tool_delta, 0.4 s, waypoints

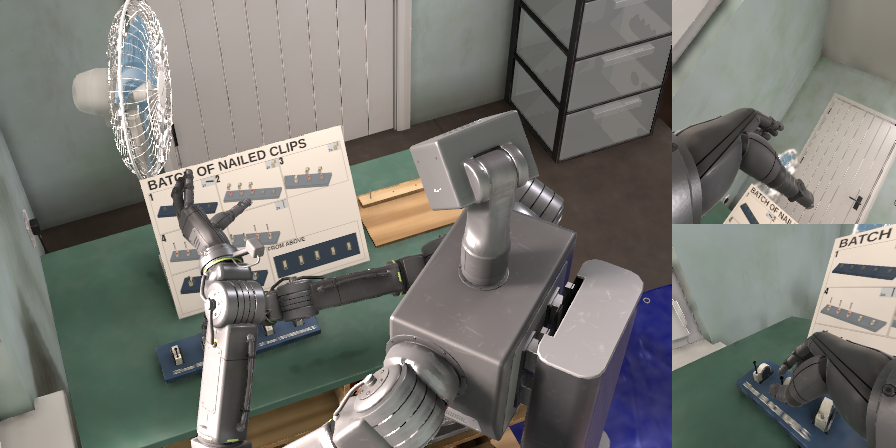R -307 1476 1127, -61 69 -39, -64 -13 76, 8, tips 13 25 104, 13 54 105, 6 37 62, -8 34 55, -18 33 50. L -229 1024 1063, 25 5 97, 89 38 -25, 81, tips 13 10 103, 18 -89 104, 3 -89 105, -11 -90 102, -24 -88 86. Base. Camera 1550, -3 72 69, 100 4 0

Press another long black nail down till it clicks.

R493493506497500497499t500500500i500500500m500500499r500500499l500500500 L500500500500500500500 B500500500
